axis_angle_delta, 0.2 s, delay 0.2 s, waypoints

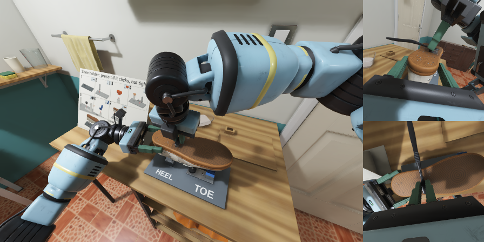R 482 -22 178, 25 -10 -96, -46 -89 -3, 12. L 516 33 140, -22 -97 -1, -97 22 -2, 76. Base. Camera 217 -7 466, 77 -7 -64, -8 -100 0

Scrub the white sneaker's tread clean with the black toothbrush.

right position: -1.9 0.9 -0.1; rotation: 0.45 0.89 0.07 1.0; gripper: 0.0
left position: 0.1 0.0 0.0; rotation: 0.88 0.32 0.35 0.3; gripper: 6.6
base: 0.0 0.0 0.0
